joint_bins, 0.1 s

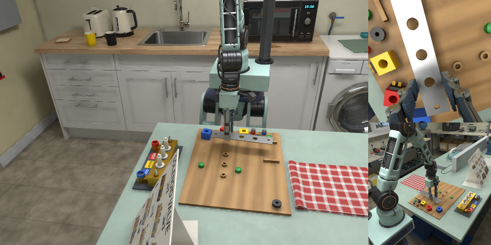R joints 7 25 13 126 -11 29 -73, 411 31 79, 1 0 -100, 100 -4 1, 43. Torso joints 418. Base. Camera 1386 148 709, -82 -25 -51, -26 96 -5

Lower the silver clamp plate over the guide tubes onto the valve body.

131 128 122 121 133 134 139 62 128 128 128 128
